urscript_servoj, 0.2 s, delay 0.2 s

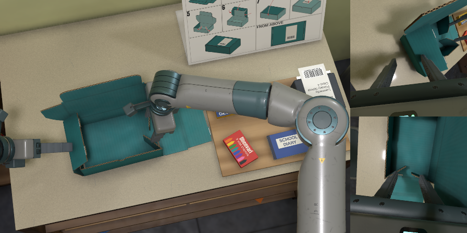R joints 103 21 -108 89 -73 68 -27, 648 -36 75, 1 17 -99, 100 0 1, 62. L joints 100 54 -108 98 -61 52 16, 647 228 78, 13 -56 -82, -30 -81 50, 72. Torso joints 584. Base. Camera 255 -6 1324, 31 -7 -95, -22 -97 0
servoj([1.7936, 0.3704, -1.8870, 1.5522, -1.2817, 1.1851, -0.4730]) # right
rq_move(131) # right
servoj([1.7392, 0.9430, -1.8927, 1.7022, -1.0696, 0.9039, 0.2814]) # left
rq_move(112) # left
set_torso([0.584])
set_base([0.000, 0.000, 0.0000])

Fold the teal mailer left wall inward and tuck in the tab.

servoj([1.7793, 0.3654, -1.8930, 1.5456, -1.2848, 1.1777, -0.4728]) # right
rq_move(133) # right
servoj([1.7662, 0.9019, -1.9208, 1.7733, -1.1946, 0.8288, 0.3929]) # left
set_base([0.000, 0.000, 0.0007])
